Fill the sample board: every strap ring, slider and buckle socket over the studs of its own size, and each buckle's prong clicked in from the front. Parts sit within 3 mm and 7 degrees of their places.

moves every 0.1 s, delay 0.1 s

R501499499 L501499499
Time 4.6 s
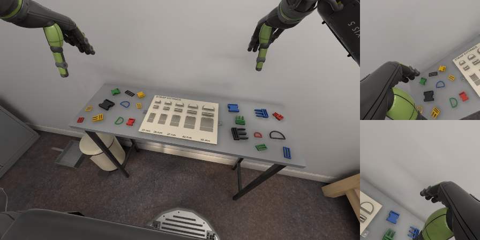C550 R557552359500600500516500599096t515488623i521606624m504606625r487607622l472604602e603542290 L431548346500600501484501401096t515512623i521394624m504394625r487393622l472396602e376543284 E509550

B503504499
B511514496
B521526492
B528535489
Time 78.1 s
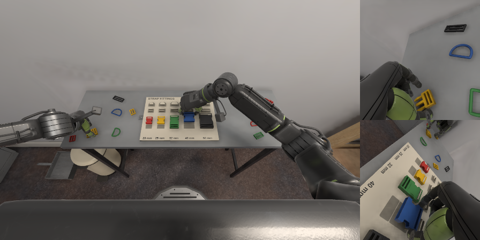C557 R510629344500598521400500500027t515517624i515574625m507545562r490543556l478542550e589598290 L406632327501600501550500414028t515483624i515423625m506456574r490459566l478461560e367549258 E500557

hold
R503499500 L502498499
hold
hold
hold
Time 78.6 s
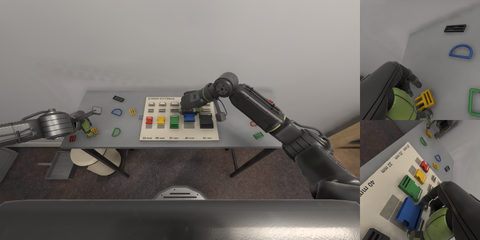C557 R510629345500598521400500500027t515517624i515574625m507545562r490543556l478542550e590597290 L407632327501600501550500414028t515483624i515423625m506456574r490459566l478461560e367549258 E500557

R500500499
R500501500
R501502500
R501501500
R501501499500501500500
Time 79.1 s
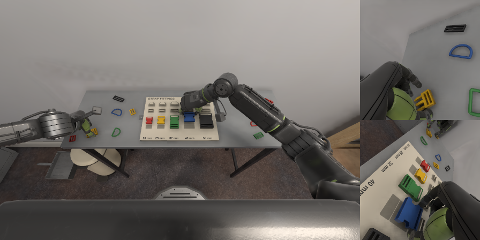C557 R510630345500598521400500500027t515517624i515574625m507545562r490543556l478542550e590598290 L407632327501600501550500414028t515483624i515423625m506456574r490459566l478461560e367549258 E500557

R501502499
R501503499500500500500
R501503499
R500503499
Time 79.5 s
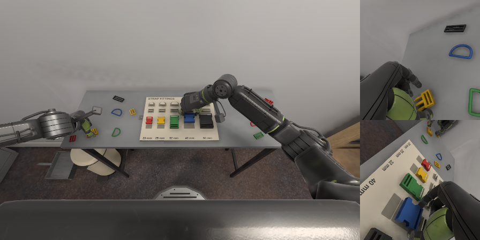C557 R510632345500598521400500501027t515517624i515574625m507545562r490543556l478542550e589598289 L407632327501600501550500414028t515483624i515423625m506456574r490459566l478461560e367549258 E500557

R500503499
R501502499
R501500499
hold
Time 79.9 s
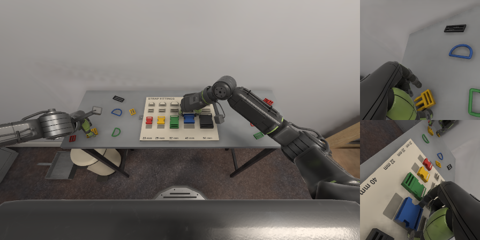C557 R510633345500598521400500501027t515517624i515574625m507545562r490543556l478542550e589599289 L407632327501600501550500414028t515483624i515423625m506456574r490459566l478461560e367549258 E500557

hold
R501502499t503520496i502481495 L500501501
R501504499t502515498i501485497 L500504502500501501500
R501504499t500505499i500495499 L500508501
Rt500499500i500501500 L500510500e502506503
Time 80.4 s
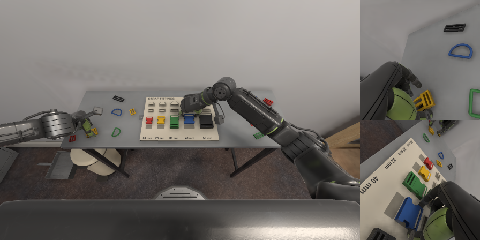C557 R510635345500598521400500501028t515517624i515574625m507545562r490543556l478542550e589599289 L406634328500600500550500413028t515483624i515423625m506456574r490459566l478461560e367549260 E500557

Rt500497500i501503500 L500508499e501507501
Rt500496500i501505500 L500505499t500495500i500505500e501504502
R501496500 L500502500e501502502
R501492500t500499500i500503500m500499502r500499502l500499501 Li500506500
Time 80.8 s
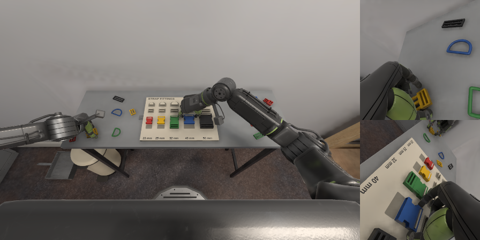C557 R510634345500598521400500501034t515513624i516579625m507545562r490543556l478542550e589599289 L406638328500600500550500413024t515480624i515426626m506456574r490459566l478461560e368551261 E500557

R504486500500502500500m500499506r500498504l500499503 Lt500496500i500506500
R509483502500504500500t500497500i499505500m500500507r500497505l501498506
R522486506500510500500m500500506r500498506l501499504 Lt500497500i500506500
R535491509500517500500m500500506r500499504 Lt500497500i500507499
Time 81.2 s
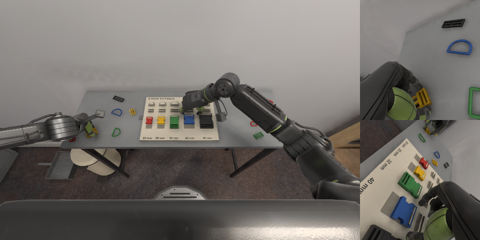C557 R515629346502598521400500509038t515511624i515584625m507544569r490540561l479540555e592597288 L406637328500600501550501413019t515477624i515430626m506456574r490459566l478461560e368551261 E500557

R550496513500525500500i500501500l500500502 Lt500496500
R562498518500531500500m500500503r500500502 L502498498t500498500i501505499
R569499520500533500500r500500502 L502494498t501491498i502510498m500500498r500500498l501499498
R570499521500534500500r500500502l500500502 L502488500500501500500t501485496i502516496m500500497r500500497
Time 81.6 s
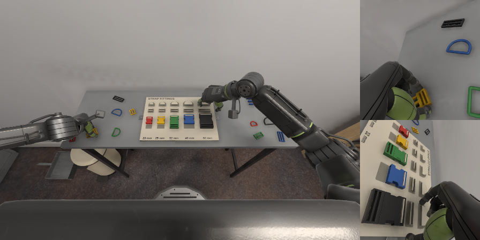C557 R540628354510598518413500550040t515509624i515585625m507544574r490540564l478540557e605594279 L406637327500600500550500413017t515476625i515432626m506456573r490459566l479461559e367551260 E500557

R571499521500535500500r500500502 L505481500500504500500t501482495i502518495m500500497l501500497
R571500521500536499500 L511477499500509500500i502518495m500500497r500500497l501500497
R571501521500535499500l501499501 L521481499500517500500m500500497r500500497
R569503521501534499500 L530488498500525500500m500500497l500500498
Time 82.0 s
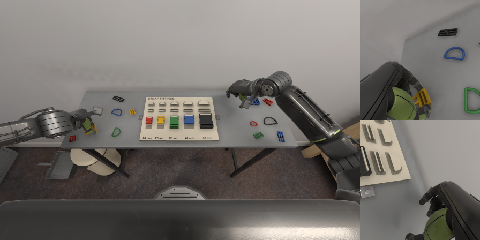C557 R567628362517598511445500584040t515509624i515585625m507544574r490540566l478540559e611592273 L410629328500600500541500409015t515475624i515433625m506456570r490460563l479461556e367550257 E500557

R562505519501530499500 L539494498500532500500m500500497r500500497l500500498
R551507515500525499500 L546498498500538500500
R535506510500517499500 L549499498500540500500m500500497r500499497l500499498
R520504506500510500500 L549499498501541499500
